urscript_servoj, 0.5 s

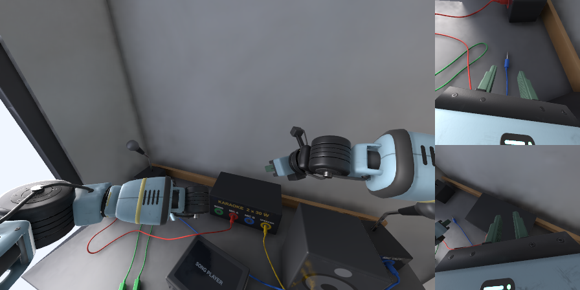R joints 132 51 -105 114 -121 53 57, 602 -192 1052, 70 22 -68, 32 -95 3, 24. L joints 108 20 -103 94 -133 99 123, 577 159 880, 47 49 -73, 71 -71 -1, 46. Torso joints 425. Base. Camera 195 0 1361, 88 0 -48, 0 -100 0
servoj([2.3008, 0.8891, -1.8361, 1.9936, -2.1047, 0.9311, 1.0014]) # right
rq_move(198) # right
servoj([1.8877, 0.3464, -1.8017, 1.6428, -2.3246, 1.7297, 2.1394]) # left
rq_move(149) # left
set_torso([0.425])
set_base([0.000, 0.000, 0.0000])

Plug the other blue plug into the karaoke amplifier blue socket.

servoj([2.3000, 0.8892, -1.8364, 1.9936, -2.1052, 0.9302, 1.0015]) # right
servoj([1.8167, 0.3110, -1.8104, 1.4537, -2.3597, 1.6499, 2.1476]) # left
set_base([0.000, 0.000, -0.0005])
